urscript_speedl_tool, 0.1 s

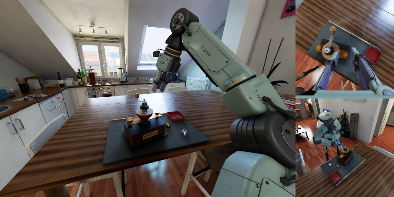R 47 101 453, -29 91 30, 71 -1 71, 34. Base. Head 13 19. Camera 352, 0 32 95, 100 0 0

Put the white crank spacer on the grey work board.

speedl(in_tool([0.040, -0.184, 0.069, -0.02, -0.21, 0.00]), a=5)
rq_move(182)
set_base([0.000, 0.000, 0.00])
set_head([0.00, 0.00])
